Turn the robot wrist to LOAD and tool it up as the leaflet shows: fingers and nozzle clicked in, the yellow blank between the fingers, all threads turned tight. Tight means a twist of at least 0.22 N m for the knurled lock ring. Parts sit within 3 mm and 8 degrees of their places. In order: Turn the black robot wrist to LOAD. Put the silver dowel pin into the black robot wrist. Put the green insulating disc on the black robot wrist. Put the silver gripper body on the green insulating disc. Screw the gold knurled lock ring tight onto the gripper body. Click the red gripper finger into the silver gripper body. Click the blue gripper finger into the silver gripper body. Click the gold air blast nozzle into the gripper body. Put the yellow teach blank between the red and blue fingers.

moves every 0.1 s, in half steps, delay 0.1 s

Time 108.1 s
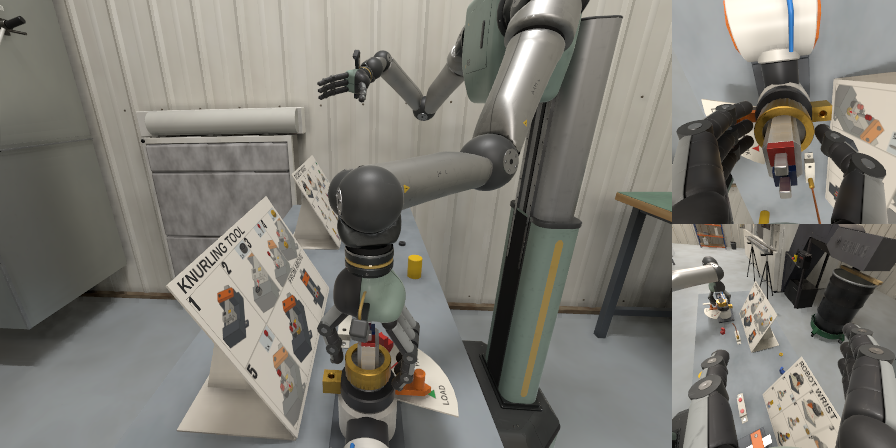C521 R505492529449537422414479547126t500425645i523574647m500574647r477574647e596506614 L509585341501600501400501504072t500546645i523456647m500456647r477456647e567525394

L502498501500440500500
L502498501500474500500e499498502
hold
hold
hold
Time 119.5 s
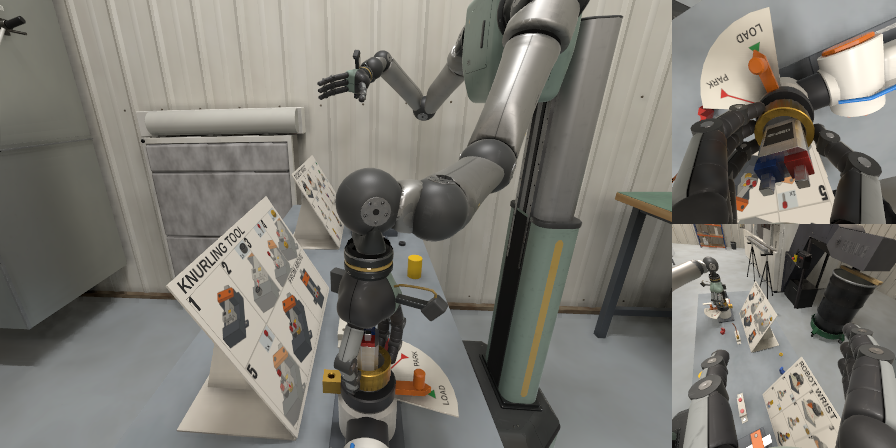C521 R505492529449537422414479547126t500425645i523574647m500574647r477574647e596506614 L509585340501600502444502417059t500539645i523470647m500463646r477472647e569528398

L502498501499522502500
L503498499501526503500
L504498498501538503500
L504498498499558502500r500504499
L503498499499566502500
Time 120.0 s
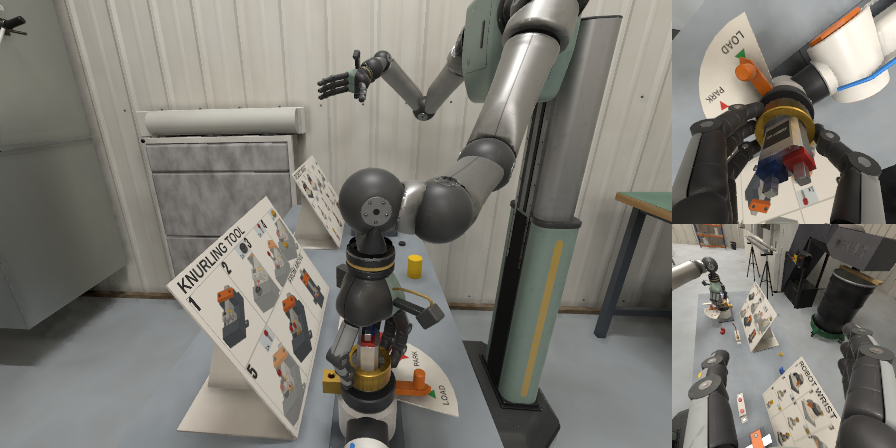C521 R505492529449537422414479547126t500425645i523574647m500574647r477574647e596506614 L509585341499600502420501440059t500539645i523469647m500463646r477474647e568527397

L503498499499560502500
L505498496499544502500i500513497r500503499
hold
hold
L503496499500504500500
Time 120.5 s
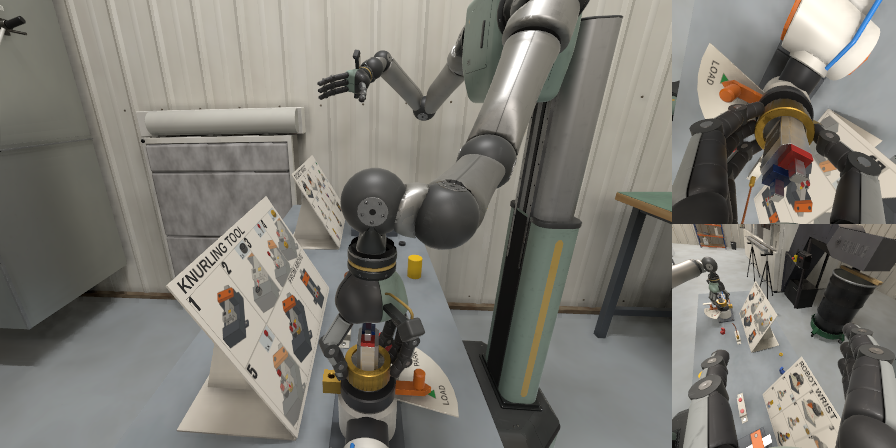C521 R505492529449537422414479547126t500425645i523574647m500574647r477574647e596506614 L509585341499600502406500466058t500539645i523469647m500463646r477473646e567526395

Li500511498r500505499
hold
Lt500493499i500506499m500503500r500503499
Lt500501500i500501500m500501500r500501500
Li500499500m500499500r500499500
hold
L500498500t500501500i500499500m500499500r500499500
Li500499500m500498500r500499500
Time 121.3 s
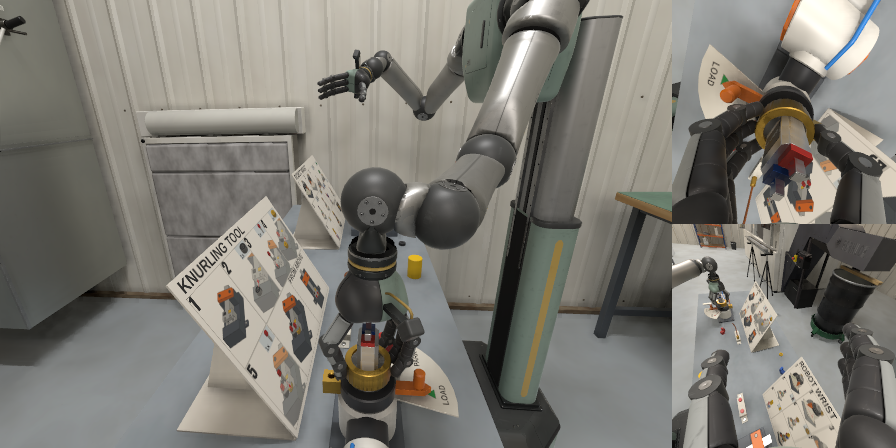C521 R505492529449537422414479547126t500425645i523574647m500574647r477574647e596506614 L509585340499600502405500467062t500541645i523468647m500462646r477471647e567526395

Lt500505500i500495500m500495500r500495500
Lt500507500i500487499m500492500r500487500
Lt500505500i500489499m500494500r500483499
Lt500502500i500494500m500498500r500489500
Lt500499500m500501500r500496500
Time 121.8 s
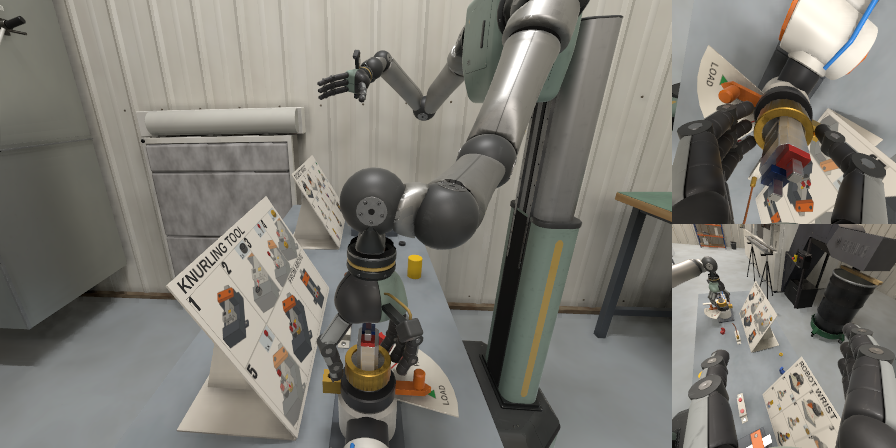C521 R505492529449537422414479547126t500425645i523574647m500574647r477574647e596506614 L509585340499600502405500468074t500546645i523456647m500455646r477455646e567526395

Lm500502500r500501500
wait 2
L502498501500484500500
L502498501501470498500
L502498501499464497500
L503498499499460497500
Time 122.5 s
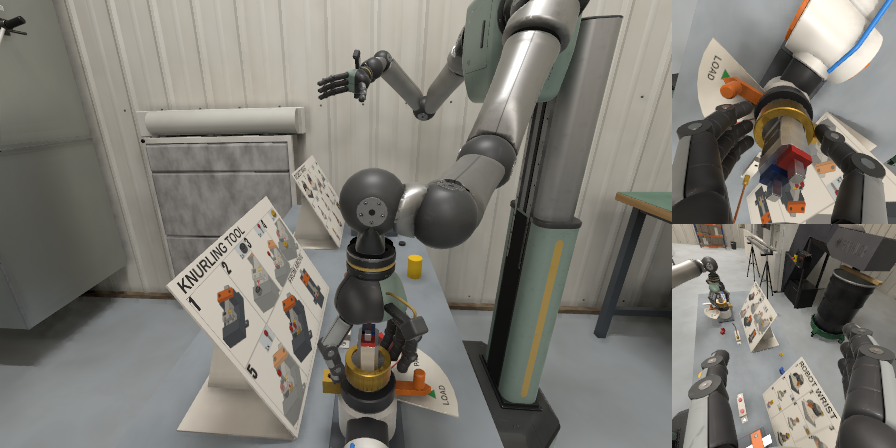C521 R505492529449537422414479547126t500425645i523574647m500574647r477574647e596506614 L509585340500600502413501451072t500545645i523456647m500456646r477456646e567526396

L503498499500436500500
L502496501500412500500
L502496501500402500500
L502498501501400498500
L502498501501400498500
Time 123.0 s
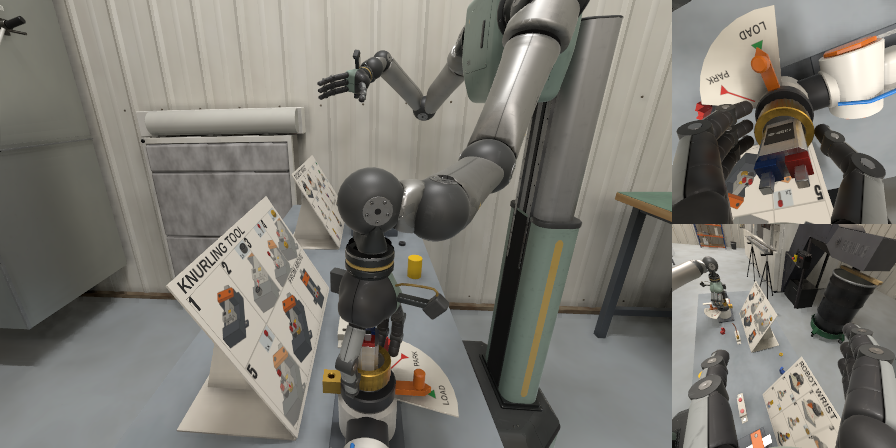C521 R505492529449537422414479547126t500425645i523574647m500574647r477574647e596506614 L509585340500600502476502403072t500545645i523456647m500456646r477456646e570529399

L500498500498400499500
L503500499498398499500
L503498499500400500500
L502498501500400500500
L503498499500400500500
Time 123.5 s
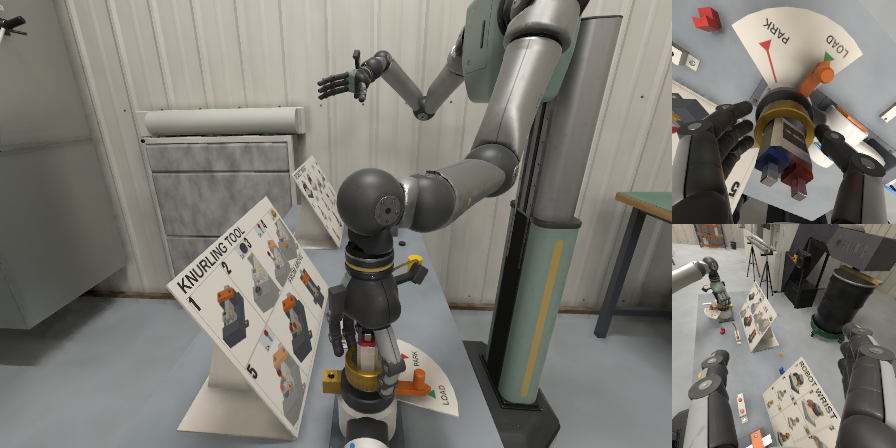C521 R505492529449537422414479547126t500425645i523574647m500574647r477574647e596506614 L509585340500600502566501425072t500545645i523456647m500456646r477456646e573531401

L503498499500398500500
L503498499501398498500
L503498499501398498500
L502498501500400500500
L502498501498400499500
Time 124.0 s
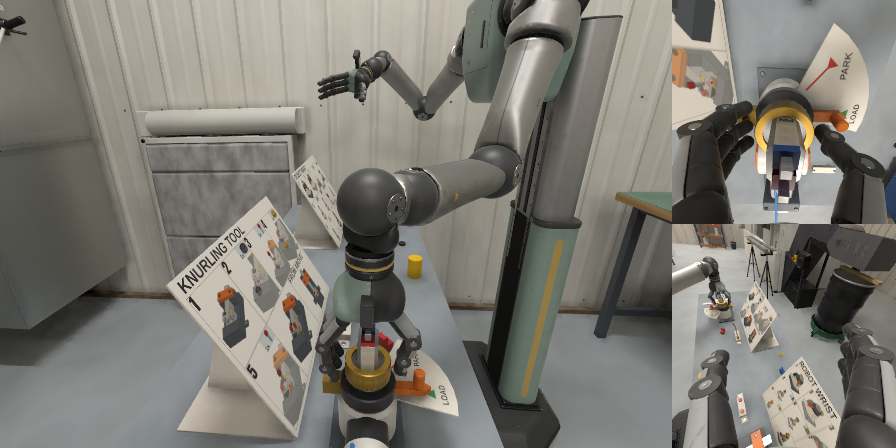C521 R505492529449537422414479547126t500425645i523574647m500574647r477574647e596506614 L509585340500600502599499513072t500545645i523456647m500456646r477456646e574531401

L504498500499398497500
L504498500501398498500
L503498502500400500500
L502498501500400500500
L502498501500400500500e484488485
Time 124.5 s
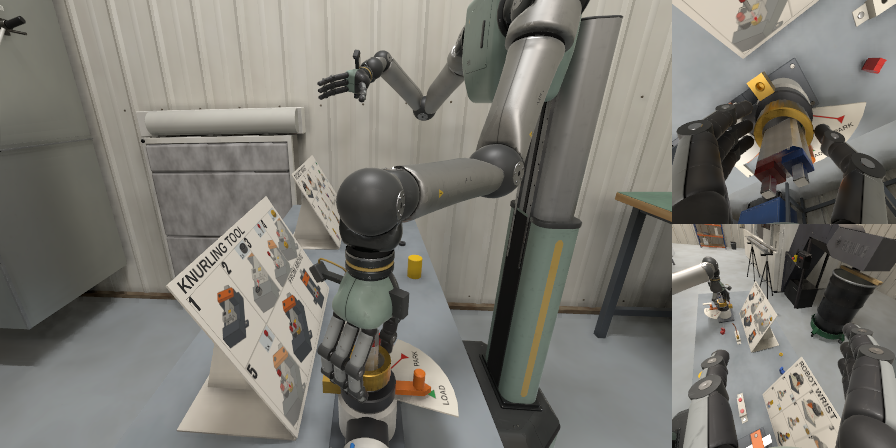C521 R505492529449537422414479547126t500425645i523574647m500574647r477574647e596506614 L509585340501600502544498590072t500545645i523456647m500456646r477456646e573530399

L502498501500400500500
L503498502501398498500
L503498502501398498500
L502498504501402498500
L502498501501414498500
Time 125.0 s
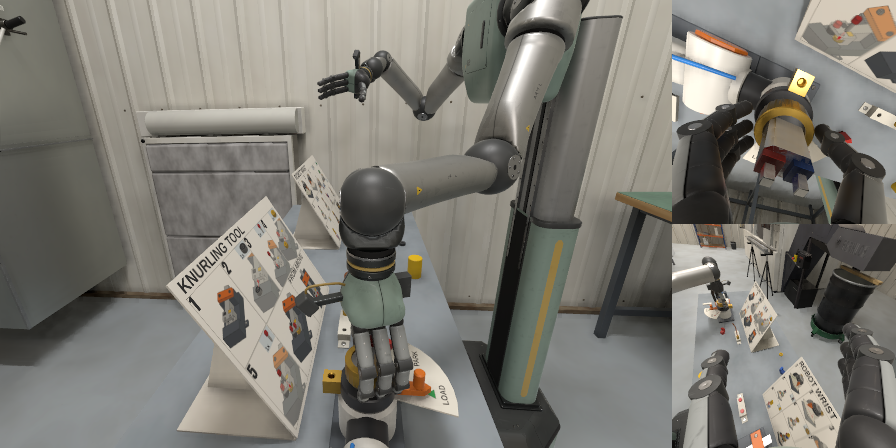C521 R505492529449537422414479547126t500425645i523574647m500574647r477574647e596506614 L509585341500600502459498591072t500545645i523456647m500456646r477456646e569527395

L502494501498428499500
L502480501498460499500e504494486
L501462498500488500500e517496478
L502454497e521496475
L503460499e517498480
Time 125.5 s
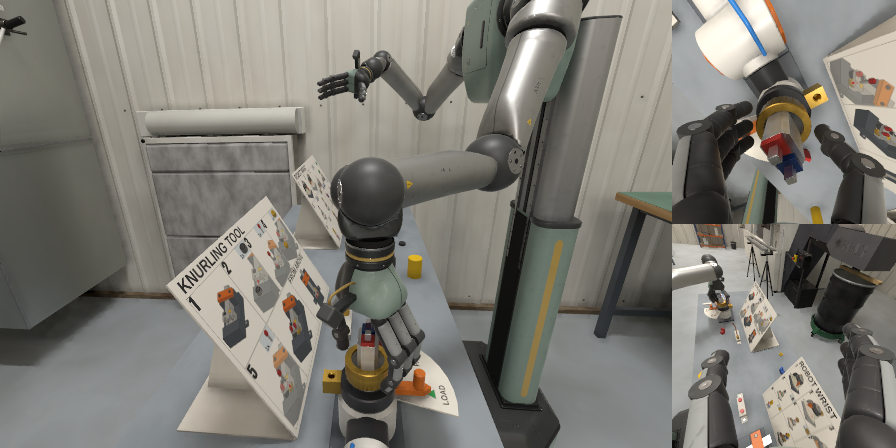C521 R505492529449537422414479547126t500425645i523574647m500574647r477574647e596506614 L509578340500600501424499565072t500545645i523456647m500456646r477456646e571525390

L502476501
L502490501
hold
hold
Lr500499500
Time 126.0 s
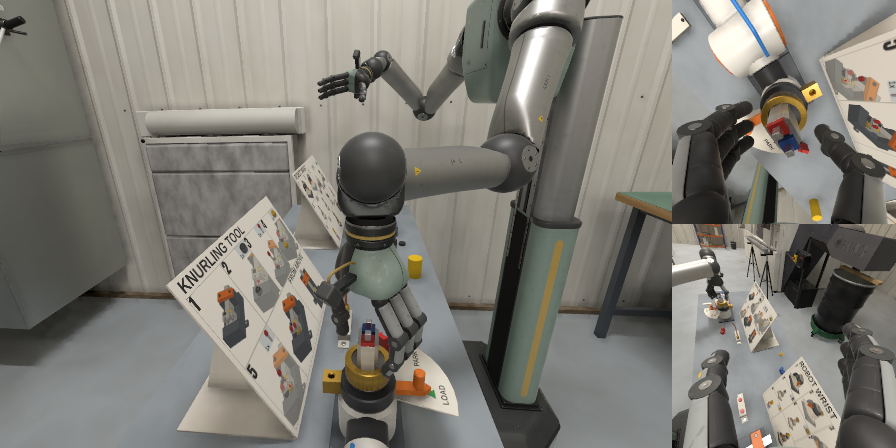C521 R505492529449537422414479547126t500425645i523574647m500574647r477574647e596506614 L509576340500600502424499565072t500545645i523456647m500456646r477456646e573525388

Lt500504501i500491501m500496501r500492501
Lt500514503i500477499m500486503r500474499
Lt500523502i500454490m500476502r500458493
Lt500525499i500460488m500476499r500458487
Li500469486r500473488
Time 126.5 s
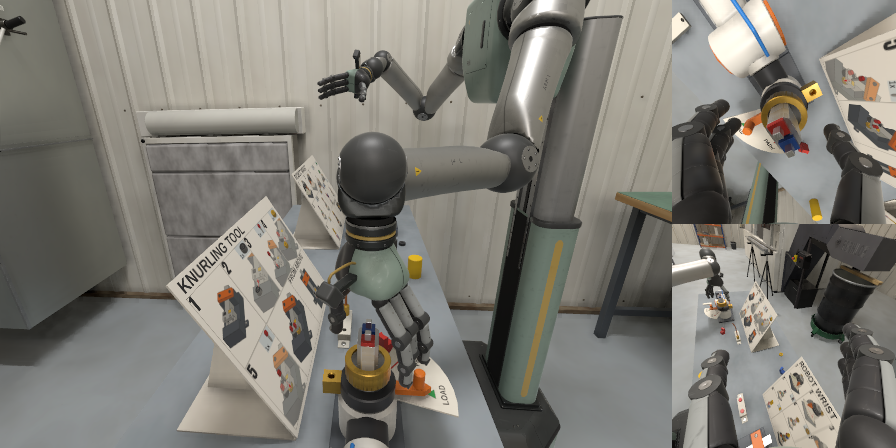C521 R505492529449537422414479547126t500425645i523574647m500574647r477574647e596506614 L509576340500600502424499566115t500566647i523415641m500433649r477416641e573525388

Lt500511497i500483489m500493498r500485491
Lt500505499i500490492r500491493
Lr500493494
L502498501500506500500t500498500i500498498m500501500
L502498501500528500500t500494500m500505500
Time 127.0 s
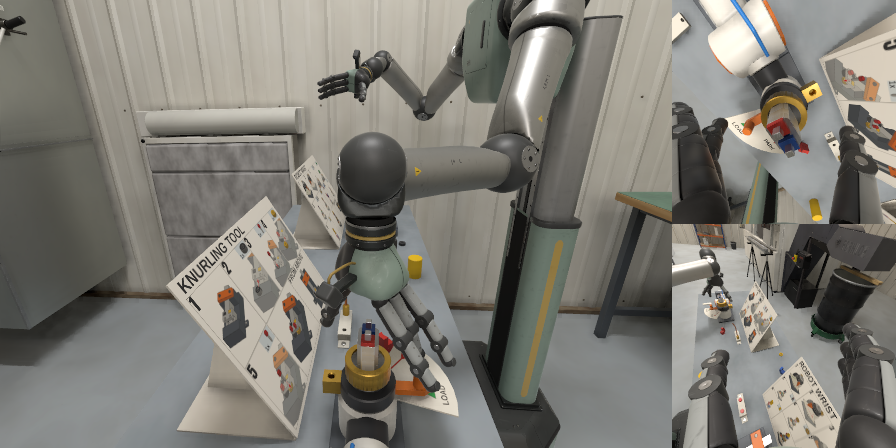C521 R505492529449537422414479547126t500425645i523574647m500574647r477574647e596506614 L509576340501600502426499567126t500575645i523400631m500427647r477398630e573525389

L502498501500554500500t500491500m500508500
L503498499500578500500t500490499m500510499
L502498501499590502500t500491499m500510499
L503498502499594502500t500492499m500510499
L502498501499594502500t500493500m500510500
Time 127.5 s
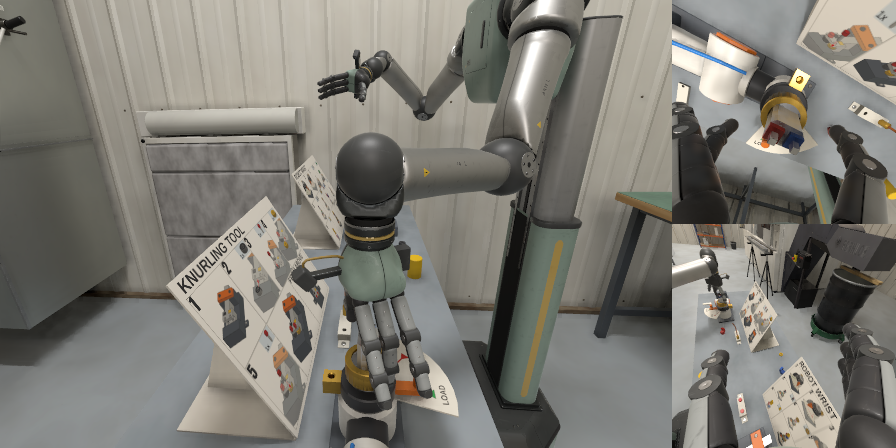C521 R505492529449537422414479547126t500425645i523574647m500574647r477574647e596506614 L509576340501600502498498600100t500561645i523400632m500443646r477398629e574528393

L502498501500594500500t500494500m500510500
L502498501500596500500t500493500m500511501
L503498499501594503500t500493499m500511500
L503498499501594503500t500492500m500511500
L502498501499594502500t500492500m500511500
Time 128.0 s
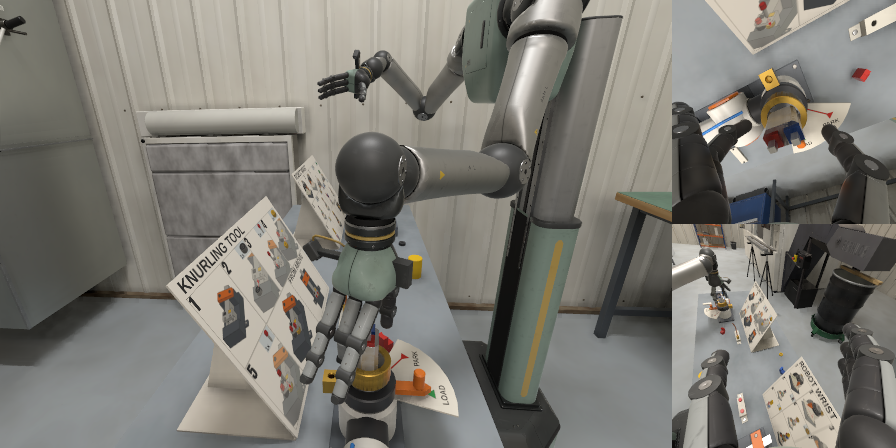C521 R505492529449537422414479547126t500425645i523574647m500574647r477574647e596506614 L509576340501600502573498569077t500552645i523400632m500458647r477398629e575530397

L502498501499594502500t500491500m500505500
L502498501500594500500t500491500m500505500
L502498501500592500500t500491500
L503498499499582502500t500491500
L505500503499568502500t500496500
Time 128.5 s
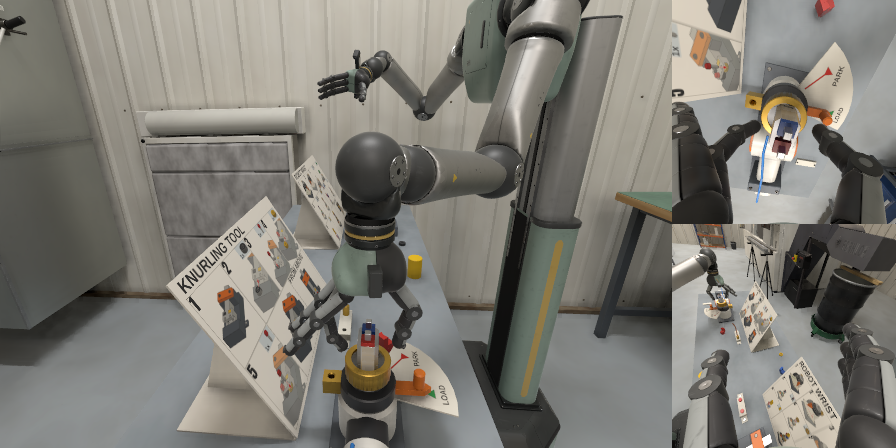C521 R505492529449537422414479547126t500425645i523574647m500574647r477574647e596506614 L509576340501600501599500489057t500540645i523400632m500466647r477398629e574531400

L509500523492546502500t500495500
L515500543483526504500t500497499i500498498m500506499r500501501
L527504562482520505500t500499500i500497497m500501500r500500501
L537506576484524506500t500499500i500496496m500499500
L541514581487526506500i500496496
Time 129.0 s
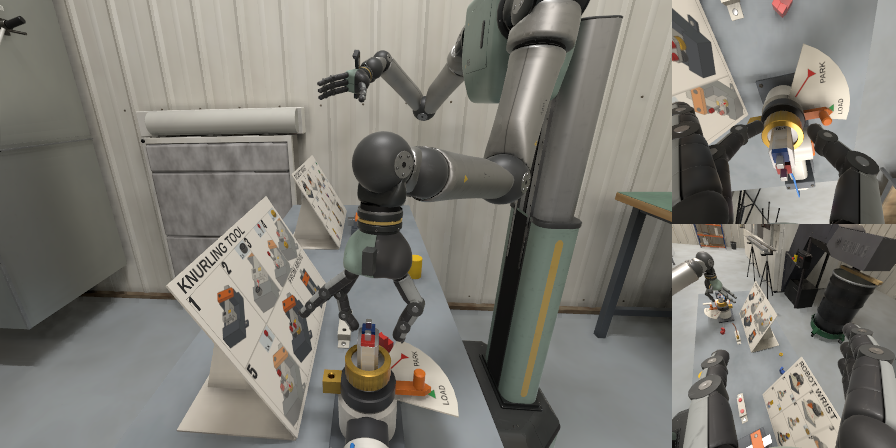C521 R505492529449537422414479547126t500425645i523574647m500574647r477574647e596506614 L515577353495599489590499457051t500537645i523400632m500468646r477397629e587539412

L546522580488526504500
L550532577490528505500
L549538572491528503500
L538548567493528503500
L525560564496530502500
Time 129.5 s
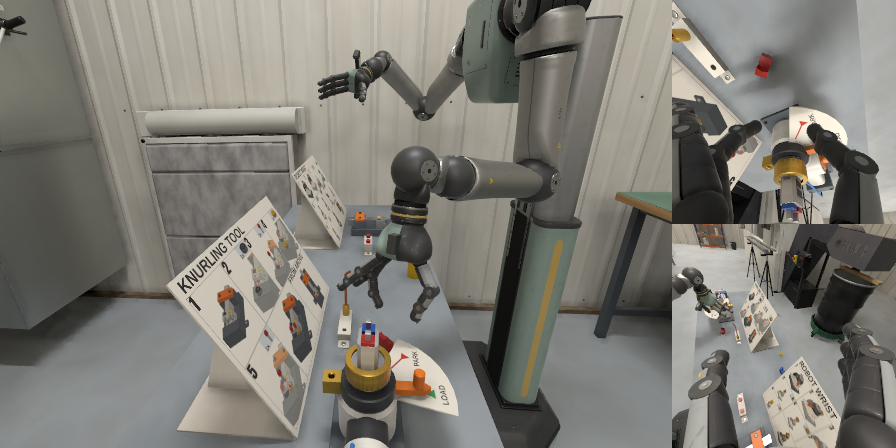C521 R505492529449537422414479547126t500425645i523574647m500574647r477574647e596506614 L527586374487597482576498435052t500536645i523400632m500466646r477398629e613541426

L508564555500530504500
L495562544502526504500
L492548531501520503500
L495532518501514503500
L499518509
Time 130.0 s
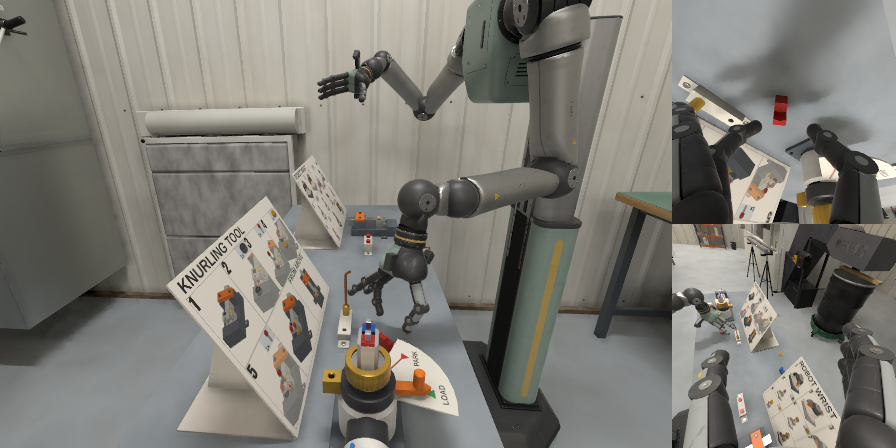C521 R505492529449537422414479547126t500425645i523574647m500574647r477574647e596506614 L527600385481597485560499420052t500536645i523400632m500466646r477398629e621540427

L500506504502502501500
hold
hold
hold
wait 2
L502500497
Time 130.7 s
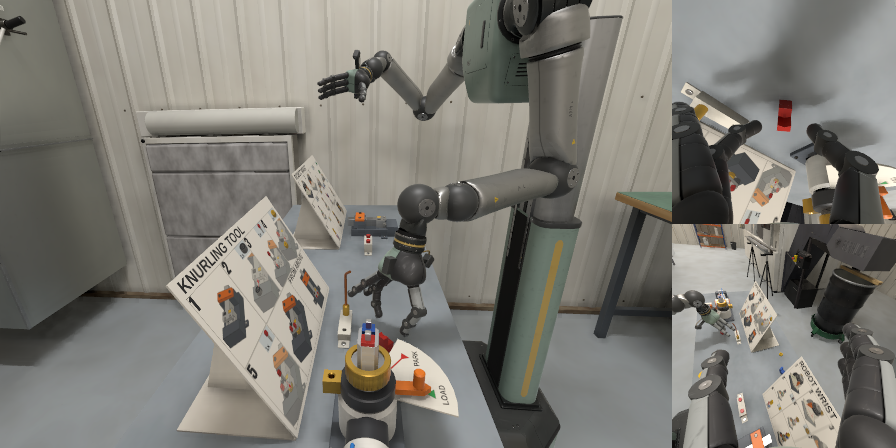C521 R505492529449537422414479547126t500425645i523574647m500574647r477574647e596506614 L526601385480597485560500420052t500536645i523400632m500466646r477398629e620540427

hold
hold
hold
L499516494500502500500t500496500i500497497m500503500e490502505
L494534491503504499500t500495500m500505500e481504504
L492540490503504499500t500495500
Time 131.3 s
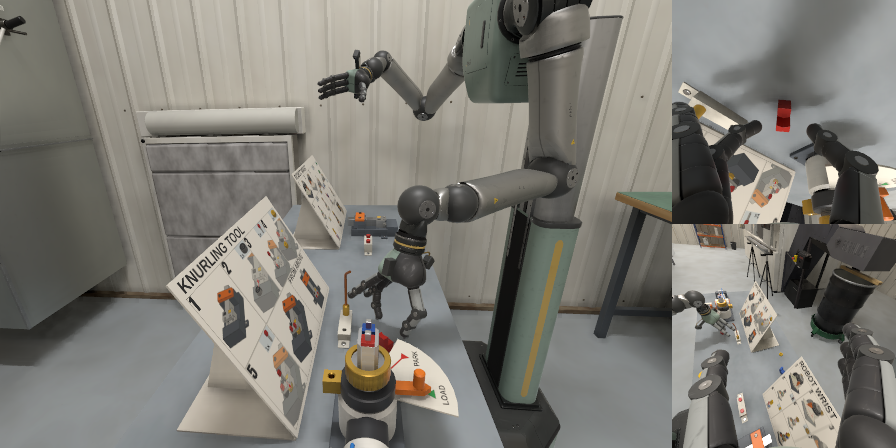C521 R505492529449537422414479547126t500425645i523574647m500574647r477574647e596506614 L525605385481597487558501419048t500534645i523401632m500469646r477398629e618541428

L493538488502504501500t500495500i500497497m500505500
L494532491t500495500m500505500
L496526495t500495500m500505500
L499516497t500495500m500505500
Lt500495500m500505500
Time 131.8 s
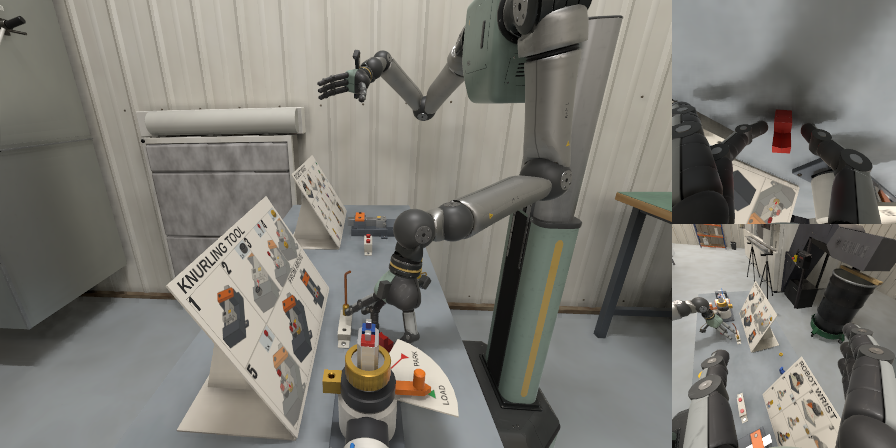C521 R505492529449537422414479547126t500425645i523574647m500574647r477574647e596506614 L524613383480597488557501418035t500528645i523401633m500475646r477398629e616541426

Lt500495500m500505500
Lt500495500m500504500
Lt500495500m500504500
Lt500495500m500504500
Lt500495500m500505500
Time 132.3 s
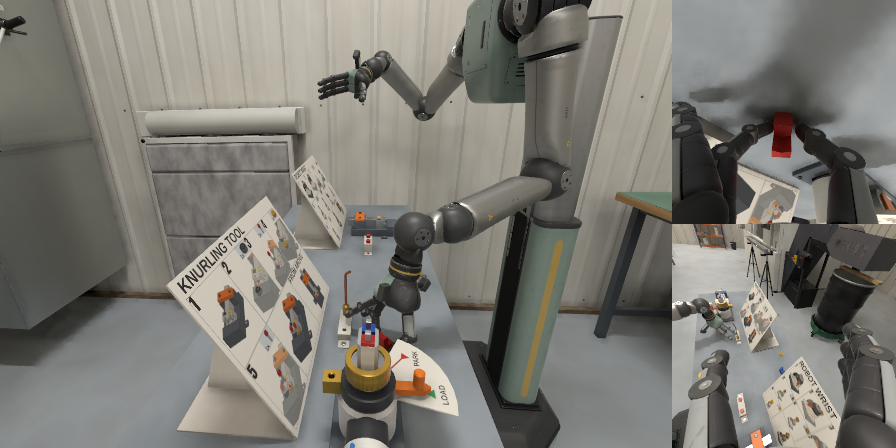C521 R505492529449537422414479547126t500425645i523574647m500574647r477574647e596506614 L524614383480597488557501418022t500521645i523401633m500481646r477398629e616541426

Lt500495500m500505500
Lt500499500m500501500
Lt500490496i500498498m500515494r500502502
Lt500481491i500501500m500528485r500505504
Lt500475487i500504503m500537478r500506505
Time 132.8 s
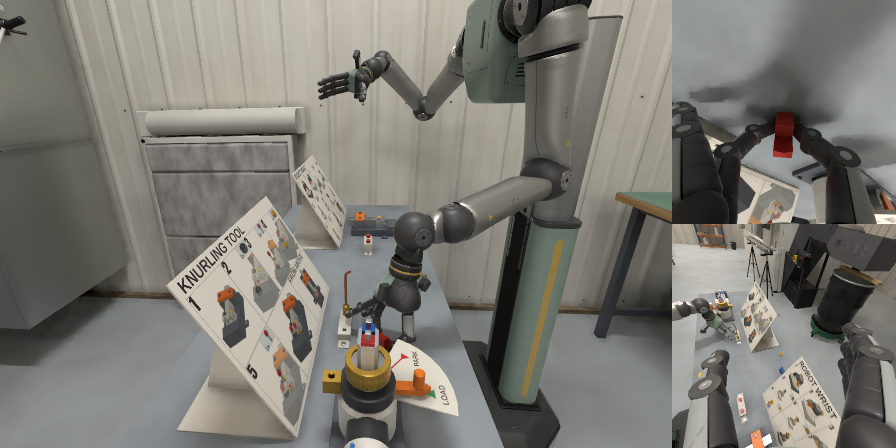C521 R505492529449537422414479547126t500425645i523574647m500574647r477574647e596506614 L524614383480597488557501418014t500517644i523404635m500485646r477401632e616541426

L501496498i500504503m500535479r500506505
L501478498t500476488i500503502m500536479r500506505
L501460498500498500500i500502501r500506505
L497446491501490498500i500501500r500506504
L494436480502482497500
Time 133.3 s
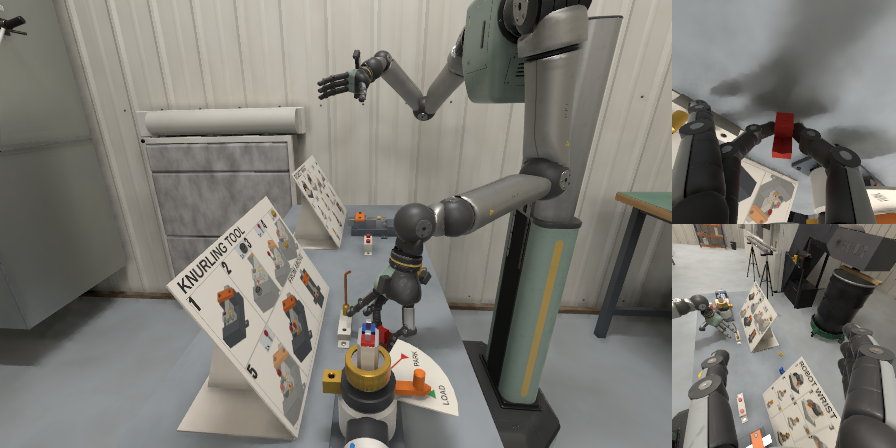C521 R505492529449537422414479547126t500425645i523574647m500574647r477574647e596506614 L523604381481597487561501421013t500516644i523415642m500485646r477410639e615541427

L491422470502476497500i500497498r500503502
L489412465503472495500r500504503
L489408457503468495500
L491412451502468497500r500501501
L495420445501468498500r500498499
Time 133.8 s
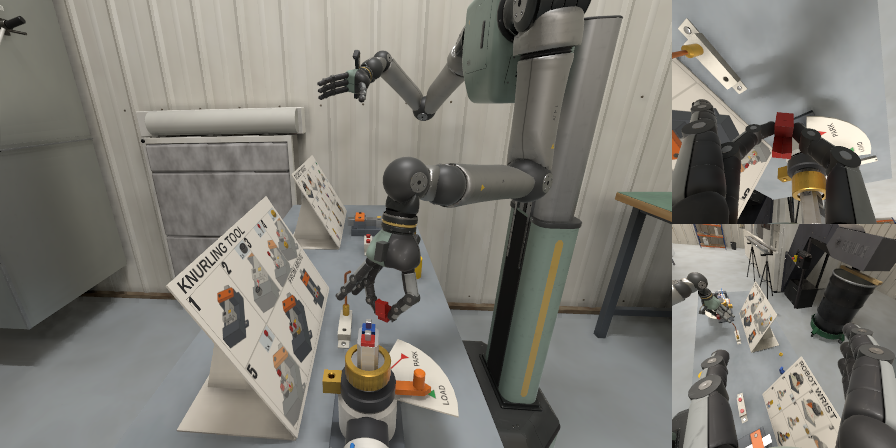C521 R505492529449537422414479547126t500425645i523574647m500574647r477574647e596506614 L520581370489598485581500441013t500516644i523414642m500485646r477413642e603542425

L500428438502466501500
L502436435501466503500
L501442429498466503500
L495448426496466502500
L487454425496466502500
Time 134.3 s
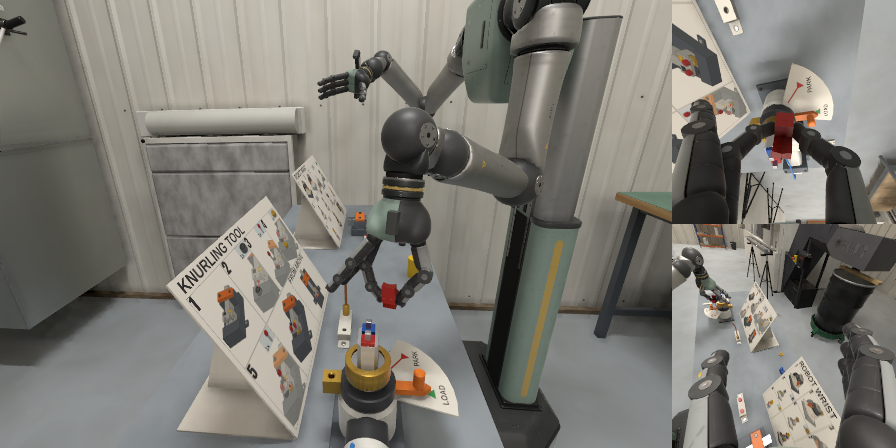C521 R505492529449537422414479547126t500425645i523574647m500574647r477574647e596506614 L519566353492598481594502467013t500516644i523414642m500485646r477411640e593540412

L471464427496468500500
L458474432494474498500
L461484449494482498500
L471492467496488500500
L486494484
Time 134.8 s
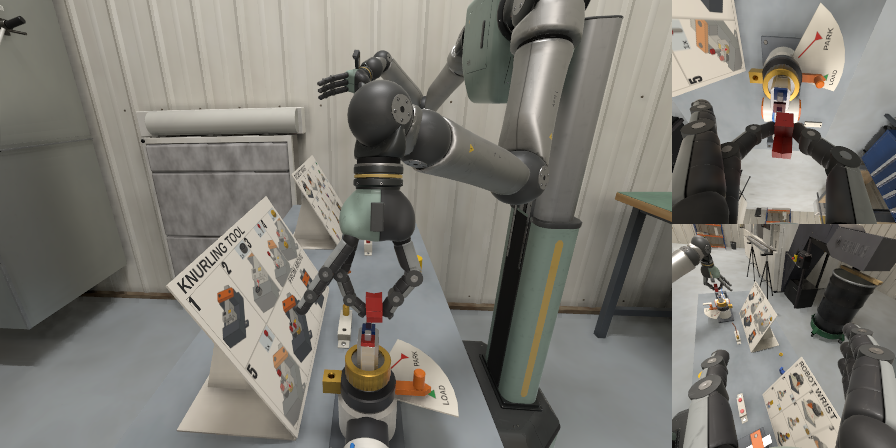C521 R505492529449537422414479547126t500425645i523574647m500574647r477574647e596506614 L509560336498597476599499489013t500516644i523414642m500485646r477411640e583533396

L498496496500498500500
hold
hold
hold
hold
hold
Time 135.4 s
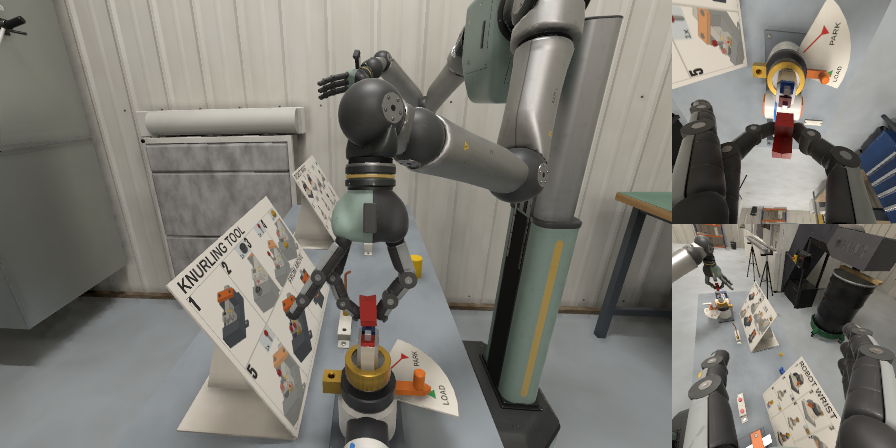C521 R505492529449537422414479547126t500425645i523574647m500574647r477574647e596506614 L509560336498597476599499490013t500516644i523414642m500485646r477411640e582532395

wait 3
L502502504500504504500
L503508507497508508500
L504512505498508506500
L505516503498506503500
L504518500
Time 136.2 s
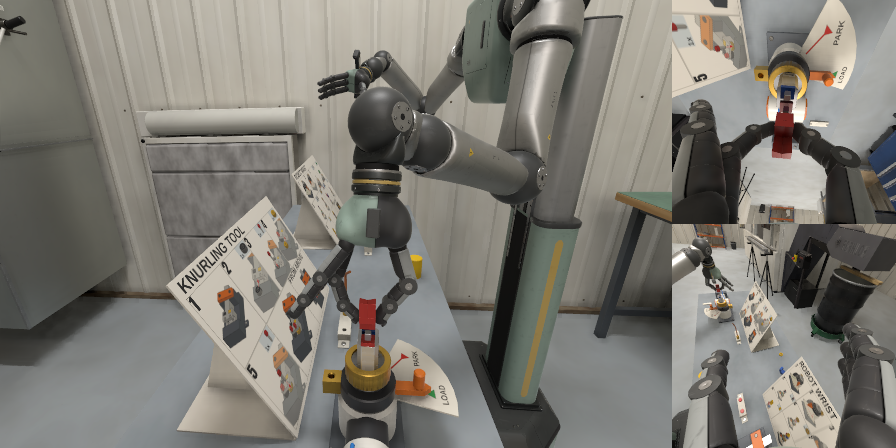C521 R505492529449537422414479547126t500425645i523574647m500574647r477574647e596506614 L509563337493596475599503484013t500516644i523414642m500485646r477411640e585534399

L503518499
L500510500
hold
hold
hold
L502508501
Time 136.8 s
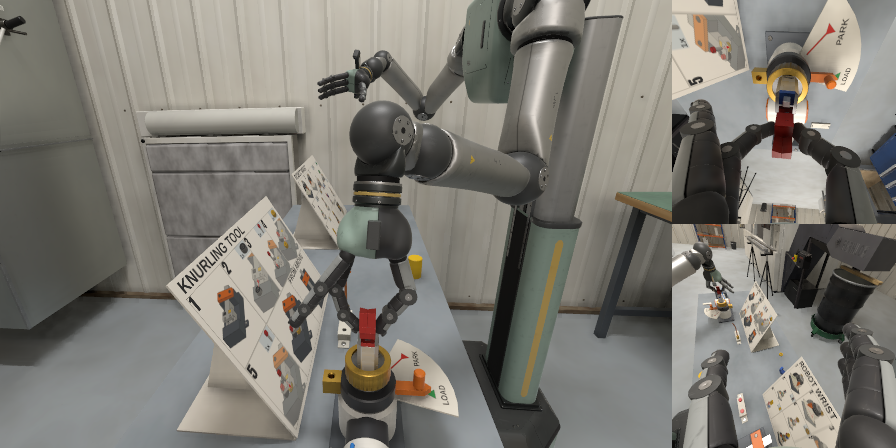C521 R505492529449537422414479547126t500425645i523574647m500574647r477574647e596506614 L509566337493596474599503484013t500516644i523414642m500485646r477411640e585534399

L502518501
L502522501
L502516501
L502516501
hold
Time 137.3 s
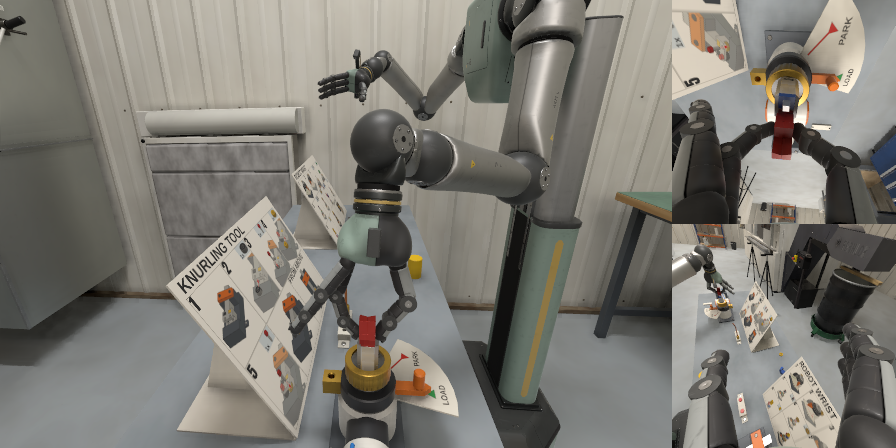C521 R506492529449537422414479547126t500425645i523574647m500574647r477574647e596506614 L509568336492596474599504484013t500516644i523413642m500485646r477411640e586534399

hold
hold
hold
hold
L502502501
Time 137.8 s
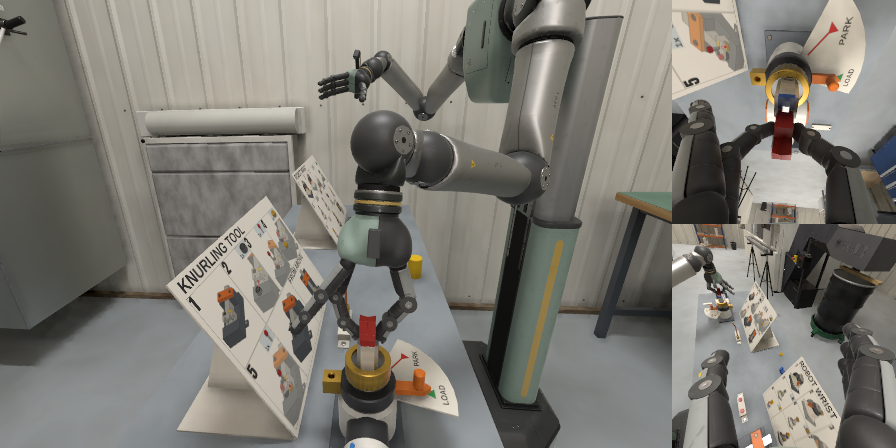C521 R506492529449537422414479547126t500425645i523574647m500574647r477574647e596506614 L509568336492596474599504484013t500516644i523413642m500485646r477411640e586535399

L502490501
L502490501
hold
hold
hold
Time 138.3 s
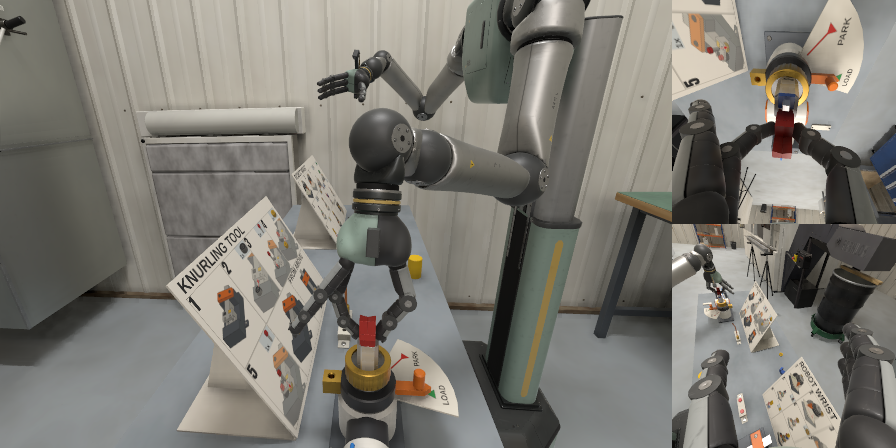C521 R505492529449537422414479547126t500425645i523574647m500574647r477574647e596506614 L509568336493596475599503484013t500516644i523413642m500485646r477411640e585535399

L501494503t500482492i500499499m500529485
L501496503t500494498i500499500m500511496
L501498503t500501500m500499500
Li500499499
Lm500499500
Lt500500499
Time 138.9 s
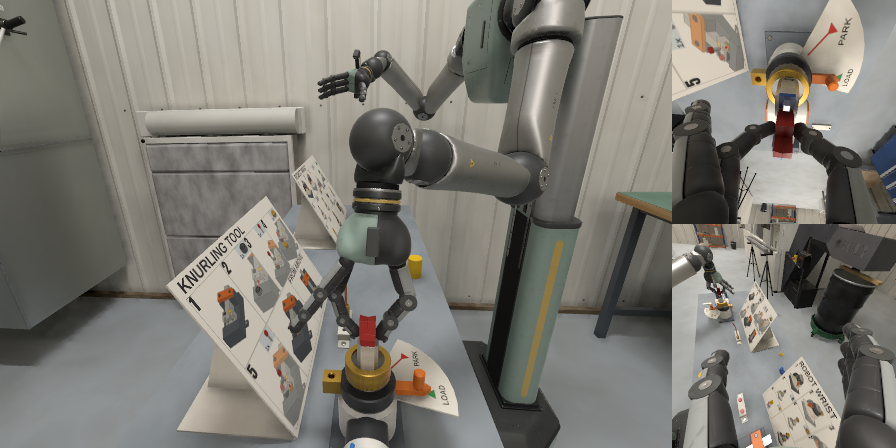C521 R505492529449537422414479547126t500425645i523574647m500574647r477574647e596506614 L509568337492596474599503484018t500519645i523414641m500483646r477411640e585534399

Lt500502500m500497500
Lt500505500i500494497m500494500r500495497
Lt500506500i500489493r500493495
Li500488491r500491493
Lt500502500i500490492m500498500
Li500493495r500493494
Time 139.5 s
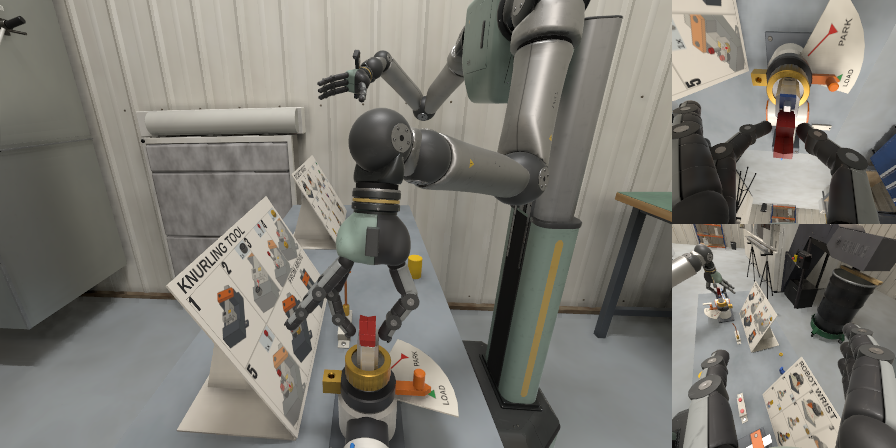C521 R505492529449537422414479547126t500425645i523574647m500574647r477574647e596506614 L509568337493596474599503484030t500525645i523402633m500477646r477404635e585535399

Lr500493494
Li500498498
hold
Li500498498
hold
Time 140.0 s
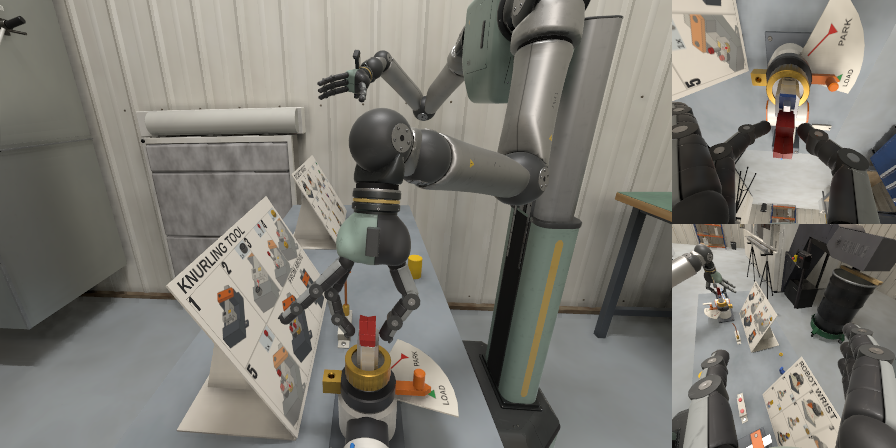C521 R505492529449537422414479547126t500425645i523574647m500574647r477574647e596506614 L509568337493596475599503484031t500525645i523400631m500477646r477397629e585535399

L503496499t500501500m500498500
L506476506t500505500m500495500
L506452513t500508500i500497497m500492500
L503446533502506501500t500510500m500491500
L497456553502514501500t500507500
L488472573502524501500
